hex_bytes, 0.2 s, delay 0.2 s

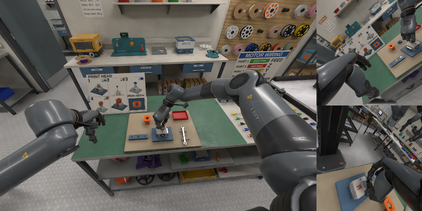R 20 562 457, 0 100 1, -76 0 -65, 0, tips 17 34 108, 25 54 109, 6 45 64, -14 43 57. L -249 403 302, 0 100 0, 7 0 -100, 69, tips 17 -4 124, 27 -89 125, 6 -90 125, -13 -40 66. Camera 666, 0 66 75, 100 0 0

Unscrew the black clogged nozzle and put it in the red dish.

8097F87FE7FE7FE7B3FF98008008008008008008008008008008008008047FE800800800802495800800800800800800800800800800800800
